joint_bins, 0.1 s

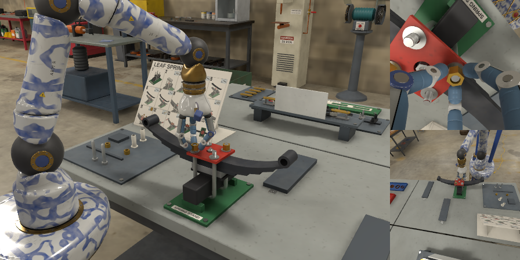R joints 21 10 -9 110 2 61 -135, 403 -191 1034, 0 0 -100, -24 97 0, 23, tips 0 -18 147, 17 10 147, -17 10 146. Torso joints 528. Base. Camera -306 -750 1441, 73 57 -38, 61 -79 -2

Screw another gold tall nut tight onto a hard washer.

128 128 128 128 128 128 126 24 128 129 128 127 127 128 129 127 128 128 128 128 128
